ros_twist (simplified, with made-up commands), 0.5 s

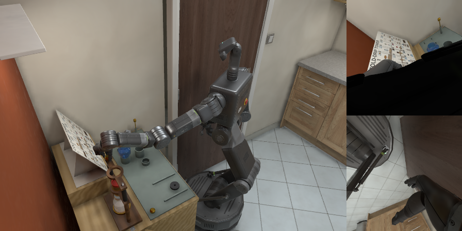R 91 -196 717, -81 -41 -42, 54 -26 -80, 96, tips 15 -12 123, 21 106 124, 4 106 125, -13 107 122, -28 104 102. L 346 706 1112, 0 1 -100, -95 32 1, 22, tips 17 -27 124, 24 -64 124, 6 -64 125, -10 -41 57, -21 -40 52. Base. Camera -422 1314 2055, 42 -68 -59, -85 -53 0

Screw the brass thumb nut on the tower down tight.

right_twist: {linear: {x: 0.000, y: 0.000, z: 0.000}, angular: {x: 0.00, y: 0.00, z: 0.00}}
right_gripper: {position: 0.096}
right_thumb: {thumb_x: 0.000, thumb_y: 0.000, thumb_z: 0.000}
right_index: {index_x: 0.000, index_y: 0.000, index_z: 0.000}
right_middle: {middle_x: 0.000, middle_y: 0.000, middle_z: 0.000}
right_ring: {ring_x: 0.000, ring_y: 0.000, ring_z: 0.000}
right_little: {little_x: 0.000, little_y: 0.000, little_z: 0.000}
left_twist: {linear: {x: -0.002, y: 0.000, z: -0.001}, angular: {x: 0.00, y: 0.00, z: -0.13}}
left_gripper: {position: 0.007}
left_thumb: {thumb_x: -0.004, thumb_y: 0.012, thumb_z: 0.004}
left_index: {index_x: 0.001, index_y: -0.006, index_z: 0.003}
left_middle: {middle_x: 0.000, middle_y: -0.005, middle_z: 0.002}
left_ring: {ring_x: 0.001, ring_y: -0.002, ring_z: -0.002}
left_little: {little_x: -0.001, little_y: -0.002, little_z: -0.001}
cmd_vel: {linear: {x: 0.000, y: 0.000}, angular: {z: 0.000}}
